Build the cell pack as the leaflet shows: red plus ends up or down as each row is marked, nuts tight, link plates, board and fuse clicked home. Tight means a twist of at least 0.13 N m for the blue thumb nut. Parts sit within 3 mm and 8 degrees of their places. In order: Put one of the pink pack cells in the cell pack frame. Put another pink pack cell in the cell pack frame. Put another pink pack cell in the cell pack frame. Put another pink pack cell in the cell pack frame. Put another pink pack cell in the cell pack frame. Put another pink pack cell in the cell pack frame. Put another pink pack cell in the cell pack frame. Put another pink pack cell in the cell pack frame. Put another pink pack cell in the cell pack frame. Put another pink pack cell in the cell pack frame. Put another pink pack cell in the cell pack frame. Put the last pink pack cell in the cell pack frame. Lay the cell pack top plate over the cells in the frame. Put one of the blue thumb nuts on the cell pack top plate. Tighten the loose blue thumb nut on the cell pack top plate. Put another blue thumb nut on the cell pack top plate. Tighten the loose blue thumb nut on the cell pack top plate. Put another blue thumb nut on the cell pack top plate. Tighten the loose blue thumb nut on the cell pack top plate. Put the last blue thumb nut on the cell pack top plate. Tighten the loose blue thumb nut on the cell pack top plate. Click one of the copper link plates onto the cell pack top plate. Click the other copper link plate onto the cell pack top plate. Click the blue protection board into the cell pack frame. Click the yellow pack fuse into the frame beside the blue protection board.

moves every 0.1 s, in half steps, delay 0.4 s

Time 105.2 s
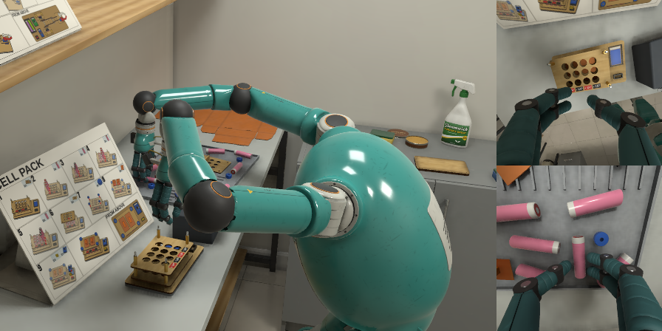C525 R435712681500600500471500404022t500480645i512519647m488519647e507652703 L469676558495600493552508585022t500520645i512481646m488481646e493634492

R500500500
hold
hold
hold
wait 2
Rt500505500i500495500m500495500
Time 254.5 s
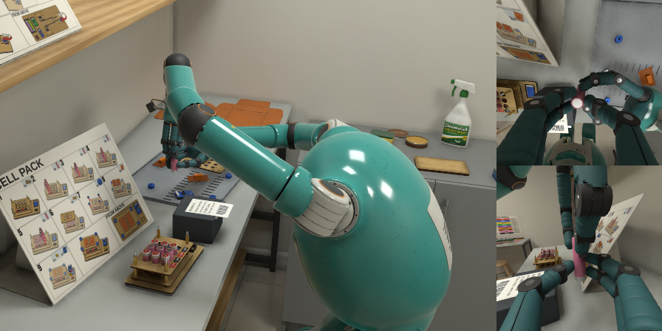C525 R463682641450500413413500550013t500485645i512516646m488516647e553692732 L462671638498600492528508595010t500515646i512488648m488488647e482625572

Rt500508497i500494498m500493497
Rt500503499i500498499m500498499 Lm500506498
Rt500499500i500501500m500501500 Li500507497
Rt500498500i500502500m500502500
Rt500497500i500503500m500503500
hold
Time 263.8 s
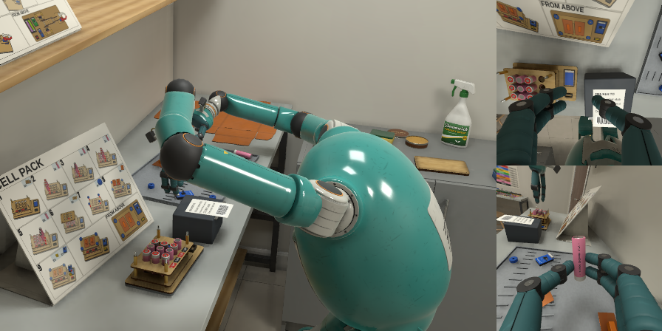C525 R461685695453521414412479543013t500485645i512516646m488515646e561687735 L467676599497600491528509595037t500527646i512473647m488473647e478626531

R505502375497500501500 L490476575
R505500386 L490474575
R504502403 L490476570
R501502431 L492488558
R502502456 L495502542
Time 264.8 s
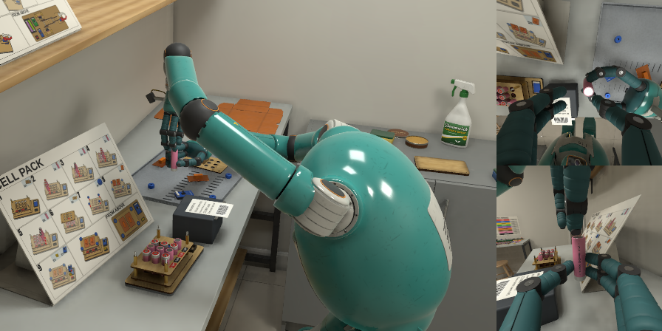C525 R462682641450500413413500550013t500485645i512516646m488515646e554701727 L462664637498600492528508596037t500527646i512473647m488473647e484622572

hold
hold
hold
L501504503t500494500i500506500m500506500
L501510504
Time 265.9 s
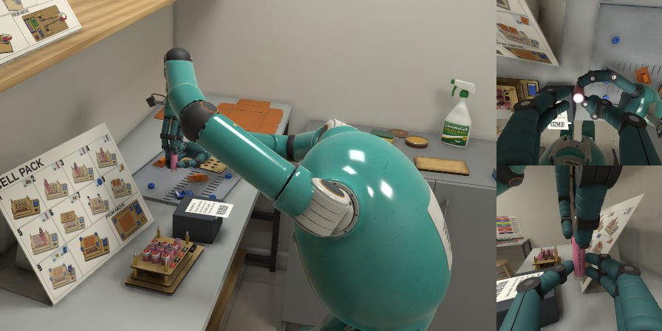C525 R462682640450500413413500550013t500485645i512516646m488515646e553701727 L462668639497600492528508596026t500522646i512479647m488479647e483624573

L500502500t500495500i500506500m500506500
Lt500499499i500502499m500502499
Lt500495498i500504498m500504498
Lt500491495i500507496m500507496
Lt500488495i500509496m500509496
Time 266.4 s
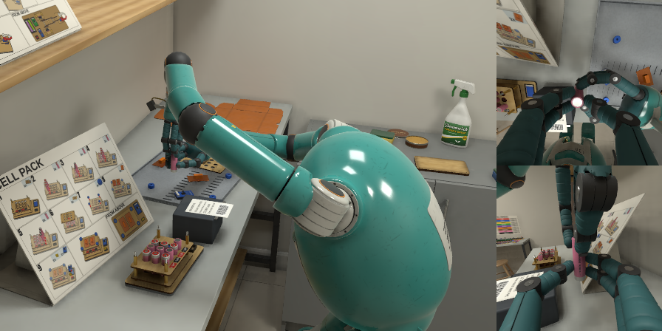C525 R462682640450500413413500550013t500485645i512516646m488515646e553701727 L462670639497600492528508596011t500515646i512486648m488486647e482625572

Lm500508497
Rt500507498i500494498m500494498 Lm500508497
Rt500502499i500498499m500498499
Rt500499500i500501500m500501500 Lt500490496
Rt500498500i500502500m500502500
Rt500498500i500502500m500502500
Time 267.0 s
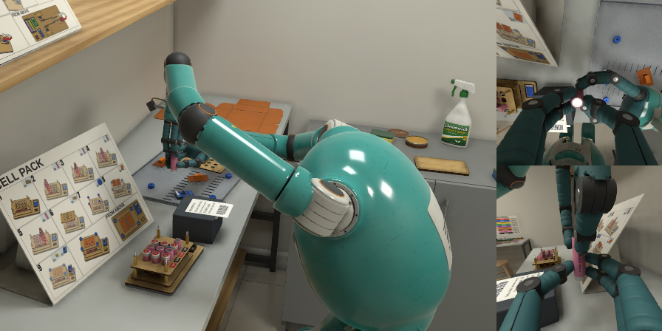C525 R462682640450500413413500550013t500485645i512516646m488515646e553701727 L462671639497600492528508596008t500513645i512488646m488488646e482625572

hold
hold
Rt500499500m500501500
Rt500498500
R503500503m500501500 L497500497
R505500510 L495498490
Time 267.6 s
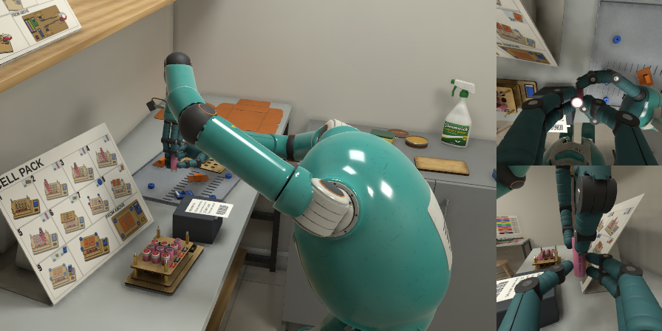C525 R462682640450500413413500550019t500482645i512518646m488518647e553701727 L462671639497600492528508596008t500513645i512488646m488488646e482625572

R510500520504500499500 L494498481
R515500530512498502500 L490498472
R524498542527496509500 L492498453
R527498553544496512500 L496496436
R531496560560492515500 L502496416
R531496565572486519500i500501500e523394533 L508498404
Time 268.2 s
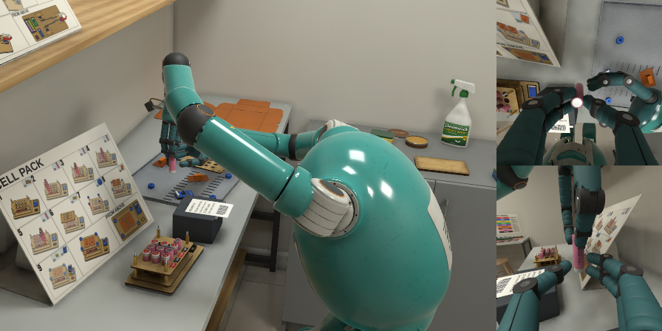C525 R464682643450502413413499550021t500480645i512518646m488519647e555700728 L461670636497600492528508596008t500513645i512488646m488488646e482625570

R533496567577478521500e515394524 L511498396
R533496567577474517500 L511498394
R532496569575468514500 L512500392e511496394
R530494569574462511500 L512498392
R531496567572458506500 L511498394
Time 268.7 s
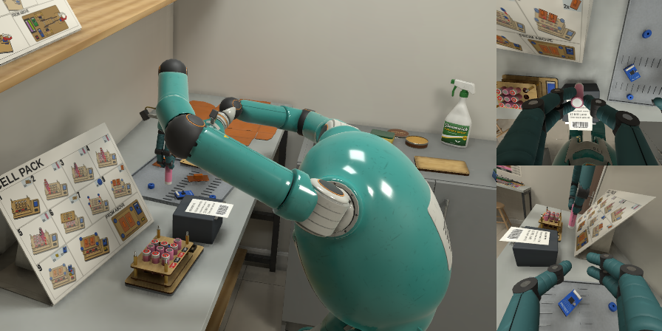C525 R472682659455539420412464532022t500480645i512519646m488519647e563681737 L461670615497600493528508596008t500513645i512488646m488488646e477624550

R531498567571454502500 L511500394
R531498567568450497500 L510504404
R531500567564446491500 L510508419
R530502569559446488500e467476491 L507514441
R532504571553450486500e492458493 L504520463498502499500e511508478
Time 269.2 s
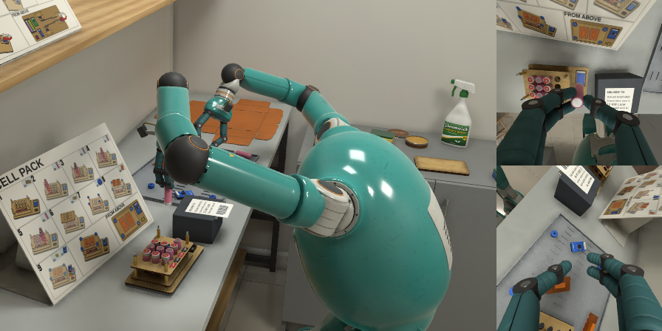C525 R482682679472581449417453470022t500480645i512519646m488519647e562661738 L464670586497600493528508596008t500513645i512488646m488488646e481624521

R537510579540462488500e527456500 L504528482e508506482
R542516589526474490500e555464505 L501532496e501508492
R548522598515484492500e583458504 L500536500e497512495
R550526605 L500534500e497512497
R552526605 L502528501e497510497
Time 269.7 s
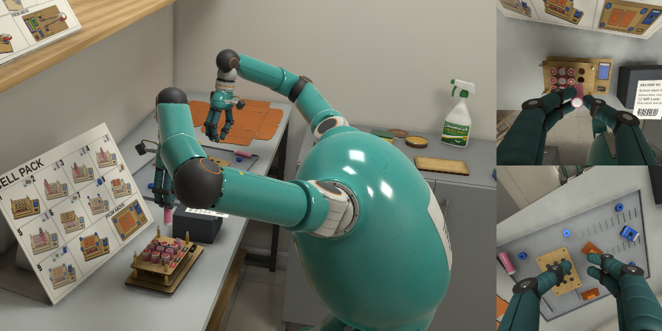C525 R491682699495599491443490419022t500480645i512519646m488519647e555653736 L466674569498600492529508595008t500513645i512488646m488488646e487628503

R549528600 L502524501e499506497
R542534585 L500520500
R531538567 L498512499
R518540542
R510540522
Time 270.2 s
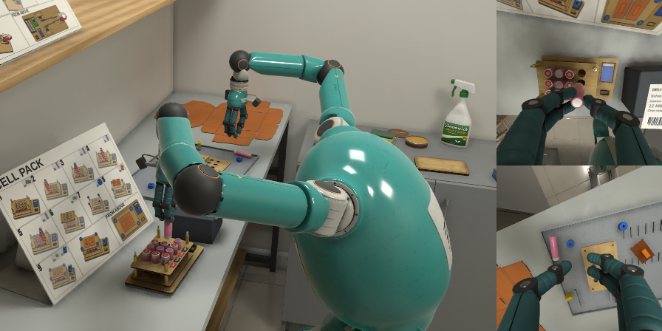C525 R505688727500600500450499413022t500480645i512519646m488519647e577638735 L466682569498600492529508595008t500513645i512488646m488488646e487631502

R504532508
R501520503 L500500500
R500510500
hold
hold
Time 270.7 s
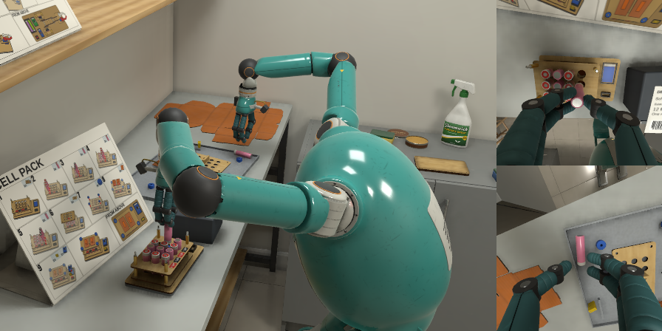C525 R512699740500600500450499413022t500480645i512519646m488519647e586630731 L466685569498600492529508595008t500513645i512488646m488488646e487632501

hold
R494506500t500501500i500499500m500498500
R487514500t500505499i500497499m500496499 L499502502501500498500
R485524501t500501500i500499500m500498500 L499504502
R484528503t500505499i500496499m500496499 L499506502501500498500
R489530503t500499501i500500501m500501501 L499506502503500499500
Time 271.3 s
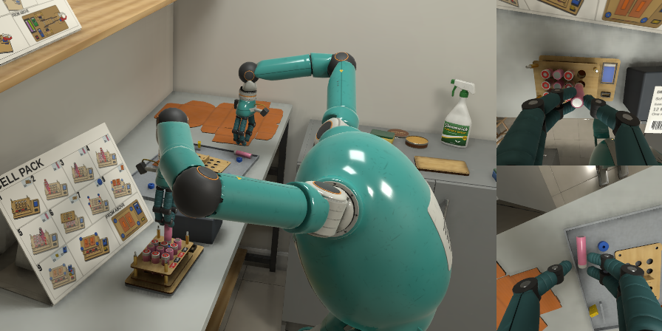C525 R512701740499600500450500413022t500480645i512519646m488519647e586630731 L466685569498600492529508595008t500513645i512488646m488488646e487632501

R496528501 L497506501503500499500
R497522497i500501501 L498506499501500498500
R496514492m500501500 L500508500
R495508490t500499500 L500508500
R495504490 L500508500
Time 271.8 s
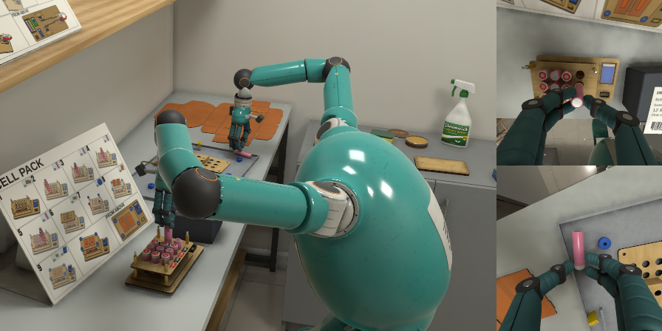C525 R508708740500600500450500413016t500484645i512517646m488516646e582635734 L466686569499600493529507595008t500513645i512488646m488488646e487632501

R496508492 L500506500
R497510495 L500506500
R501510498 L500506500
R500508500
hold
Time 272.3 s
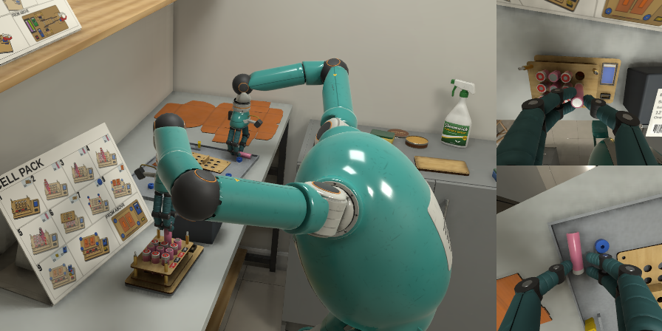C525 R507711738500600500450500413019t500481646i512518647m488517647e581636734 L466688569500600493529506595008t500513645i512488646m488488646e486633501

L500500500
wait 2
Rt500505500i500495500m500494500 L500508500
L500518500
Rt500501500i500494500m500499500 L500528500
Ri500494499 L500532500
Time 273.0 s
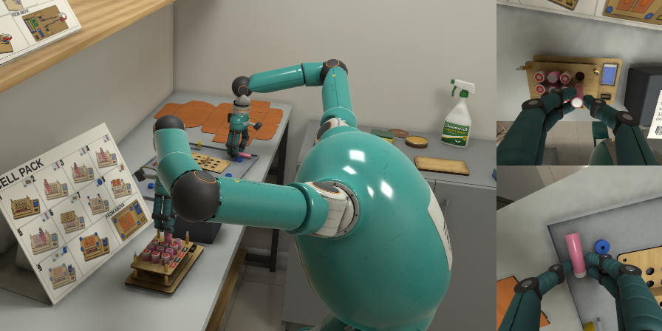C525 R507712738500600500450500413019t500481645i512518647m488518647e580637735 L466689569500600493529506595008t500513645i512488646m488488646e486634501

Rt500505498i500498499m500495498 L500526500
Rt500510497i500496498m500492498 L500514500
Rt500514495i500493497m500490497 L500506500
hold
Ri500492497m500490497
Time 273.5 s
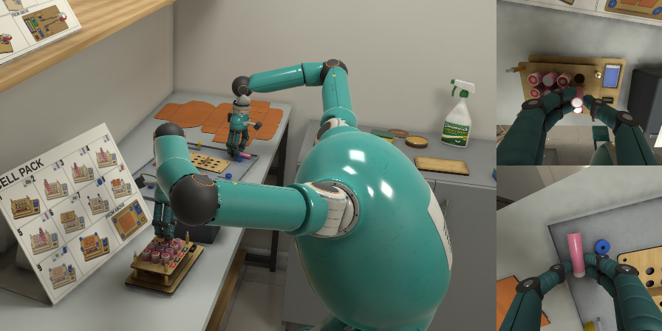C525 R507712738500600500450500413016t500482646i512513647m488516647e580637735 L466694569500600493529506595008t500513645i512488646m488488646e486636501

hold
R500500500 Lt500492497i500506498m500506498
R500496500 Lt500497499i500502499m500502499
R500490500 Lt500501500i500499500m500499500
R500474500493506502500 Lt500502500i500498500m500498500
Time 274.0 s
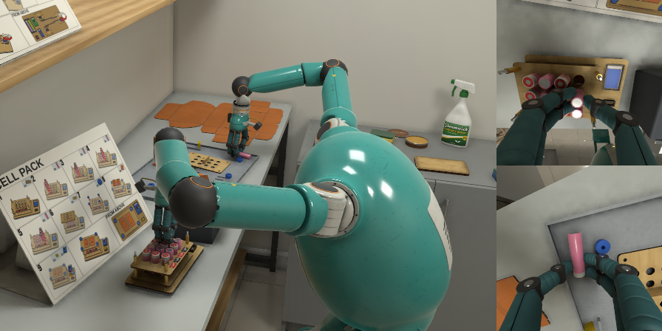C525 R507712738500600500450500413013t500483646i512513647m488514647e580637735 L466696569500600493529506595008t500513645i512488646m488488646e485637501

R499462497485514506500 L500498500t500503500i500497500m500496500
R492452485476526509500 L500490500t500504500i500496500m500495500
R486450466469534511500 L499478502t500512500i500486500m500486500
R477456442460538512500 L499462510i500488500m500488500
R467468422455542510500 L499452523t500508500i500491500m500492500
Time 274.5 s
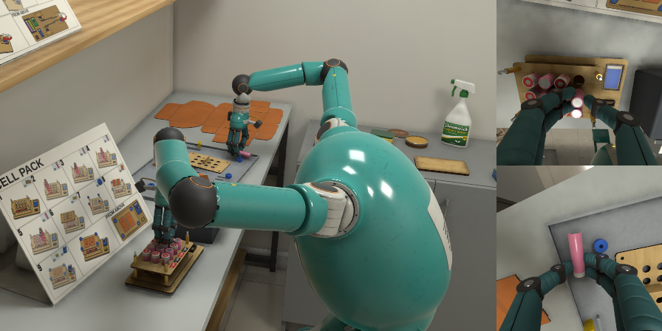C525 R507710738499600498449498414013t500483646i512513647m488514647e581636734 L466696569500600493529506595011t500515645i512487647m488487646e485637501

R459476407453542508500 L498452546i500497500e484476541
R454480397450540505500 L496460564e476476560
R452482394449538502500 L496466577499500502500e473480571
R452484394448536500500 L496468583e475480578
R453484392444534497500 L496468585e480480582
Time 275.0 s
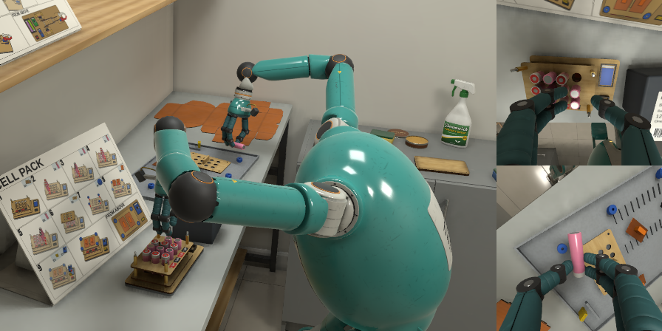C525 R501698725484594471427469440013t500483646i512513647m488514647e584632732 L466689571500600493529506595035t500527645i512474647m488474646e485634503

R453484392443532494500 L494470582e484482581
R453484392444528492500 L494470582e487486584
R454484390442526492500 L496466585e495480587
R452486390440522489500 L496470585499500502500
R453484392441520487500 L496468583
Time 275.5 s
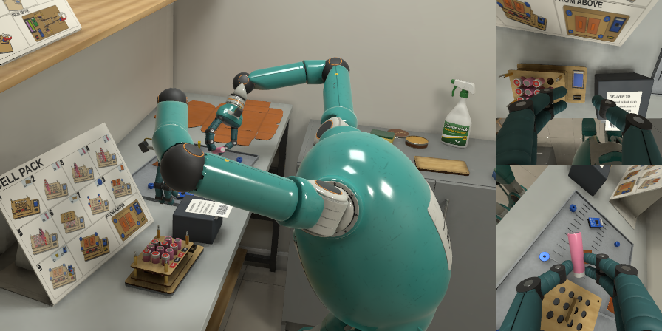C525 R488693696467572440414451489013t500483646i512513647m488514647e581636734 L465679592499600493529507595037t500528646i512474647m488474646e478628523

R452484390439516487500 L496470583
R453486392439512487500e439648501 L496470583
R456486404446508486500e436656483 L494470582
R463488419451506488500e446632472 L496472578
R474490439465504493500e459594470 L498484565
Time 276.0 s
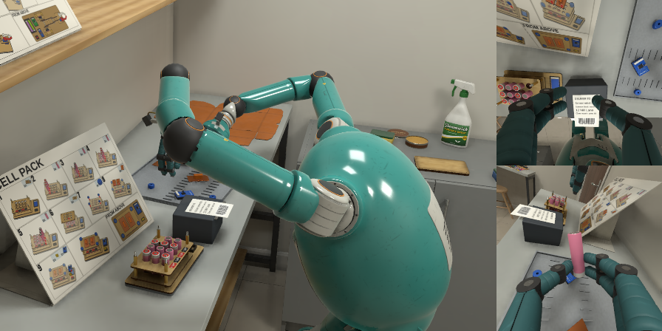C525 R474688666455538419412466533013t500484646i512513647m488514647e569651738 L463670614499600492529508595037t500528646i512474647m488474646e477624546

R485496462478502495500t500511496m500489496e476564477 L498502546499500502500
R491496482490502497500e489532488 L498508525
R497500495e497510497 L499512508
Re500502500 L499508502
hold
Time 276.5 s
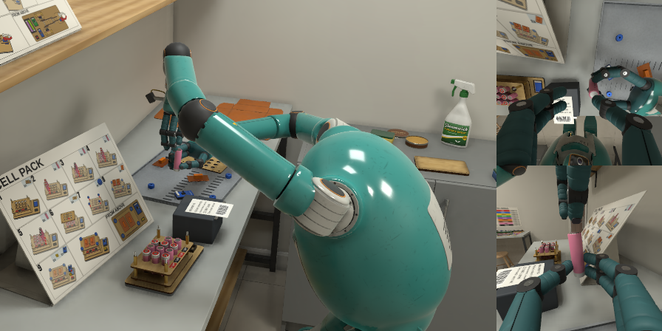C525 R463684642451503413413497549013t500484646i512513647m488514647e554684734 L462663636499600492529508595037t500528646i512474647m488474646e483622570

hold
hold
R500500500
hold
Lt500496500i500504500m500504500
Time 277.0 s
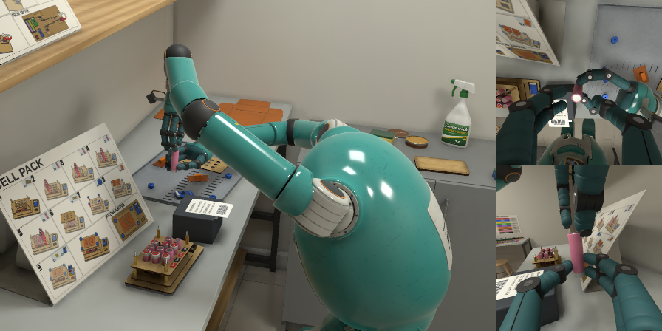C525 R462683640450501413413500550013t500483646i512513647m488514647e553689733 L462665639498600492529508595037t500528646i512474647m488474646e484623574

L503504497t500495500i500505500m500505500
L506510494t500495500i500505500
L506516494t500495500i500505500m500505500
L504520495t500495500i500505500m500505500
L503520499t500495500i500505500m500505500
L502516501t500495500i500505500m500505500
L500510500t500495500i500505500m500505500
L500506500t500495500i500505500m500505500
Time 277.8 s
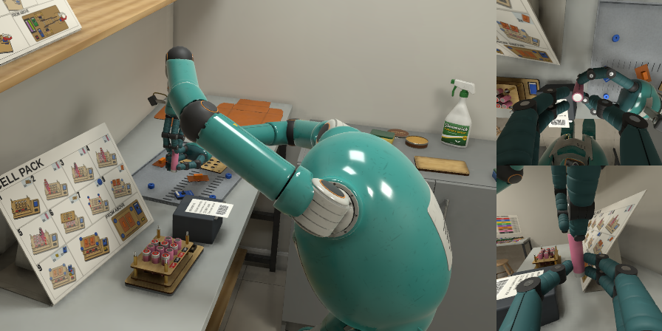C525 R462683640450501413413500550013t500483646i512513647m488514647e553689733 L463667638498600492529508595026t500522645i512479647m488479646e483624572

Lt500495500i500506500m500505500
L500502500t500501500i500501500m500505500
Lt500501500i500500499m500505500
Lm500505500
Lt500496499i500504499m500501500
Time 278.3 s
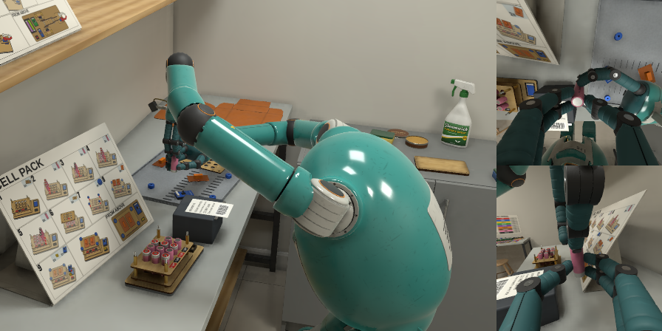C525 R462683640450501413413500550013t500483646i512513647m488514647e553689733 L463671638498600492529508595012t500515646i512485647m488486647e482625571

Lt500492497i500507498m500502498
Lt500493497i500506498m500502498
Lt500499500i500501500m500501500
Lt500503501i500498500m500500501
L500498500t500504501i500497500m500498501
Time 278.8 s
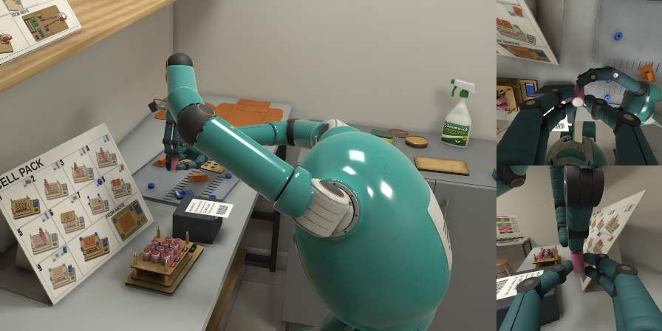C525 R462684640450501413413500550013t500483646i512513647m488514647e553689733 L463671638498600492529508595010t500515646i512485647m488491647e482625571

Lt500505500i500496500m500497500
L499496504t500505500i500495500m500495500
L496494505t500503500i500497500
Li500500499
Li500501500
hold
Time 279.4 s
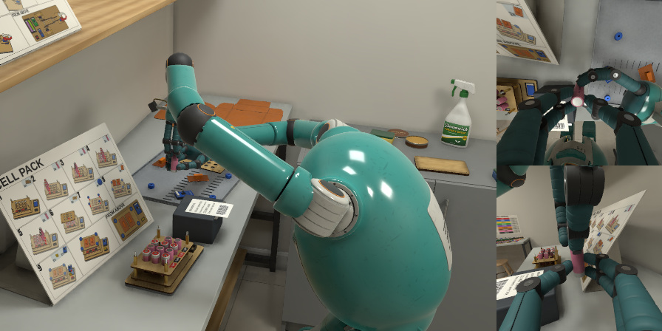C525 R462683640450501413413500550013t500483646i512513647m488514647e553689733 L463671638498600492529508595014t500517646i512483647m488489647e482625571

hold
Lt500493499i500505500m500502499
Rm500489495 Li500506499
hold
Lt500495500i500505500
Lt500499500i500501500
Lt500496499i500503499m500504499
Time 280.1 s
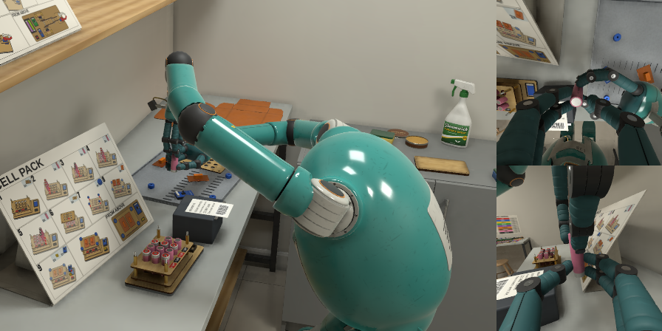C525 R462683640450501413413500550013t500483646i512513647m488514647e553689733 L463670638498600492529508595019t500519646i512482647m488485647e482625572

Lt500493496i500507497m500508497
Lt500490495i500509496m500509496
hold
Lt500490496m500509497
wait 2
Rt500505499i500496499m500494498
Rt500499500i500499500m500499500
Rt500499500i500502500m500502500
Rt500498500i500503500m500503500
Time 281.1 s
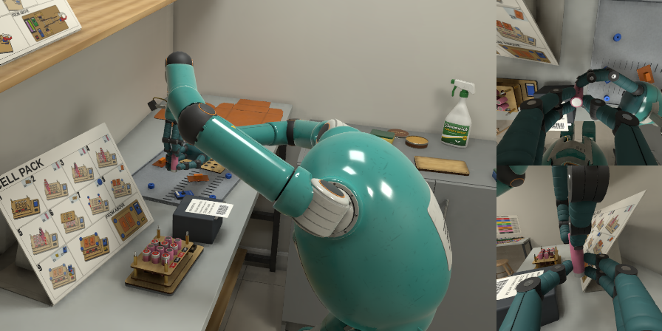C525 R462683640450500413413500550013t500483646i512513647m488514647e553689733 L463670638498600492529508595008t500512645i512487646m488487646e482625572

Rt500497500i500504500m500504500
hold
Rt500499500i500503500m500503500
hold
Rt500501499m500501499
